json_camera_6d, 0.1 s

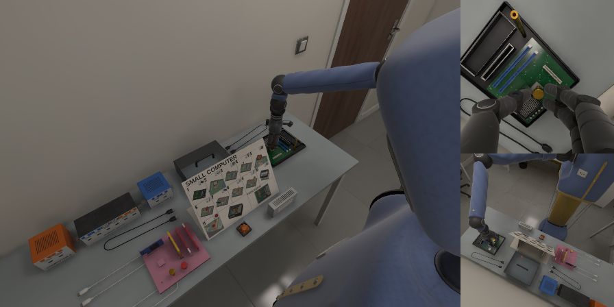R 235 -61 1375, 3 67 74, -23 72 -65, 23, tips 0 -24 177, 15 22 178, -15 22 178. Base. Camera 1065, -3 -67 -74
{"arm": {"position": [0.235, -0.061, 1.375], "rotation": [0.973, 0.149, -0.176, -0.229, 0.724, -0.651], "gripper": 0.023, "thumb": [0.000, -0.024, 0.177], "index": [0.015, 0.022, 0.178], "middle": [-0.015, 0.022, 0.178]}, "base": [0.000, 0.000, 0.000]}

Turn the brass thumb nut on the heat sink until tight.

{"arm": {"position": [0.234, -0.060, 1.375], "rotation": [0.983, -0.152, 0.098, 0.178, 0.724, -0.667], "gripper": 0.023, "thumb": [0.000, -0.024, 0.177], "index": [0.015, 0.023, 0.177], "middle": [-0.015, 0.022, 0.178]}, "base": [0.000, 0.000, 0.000]}
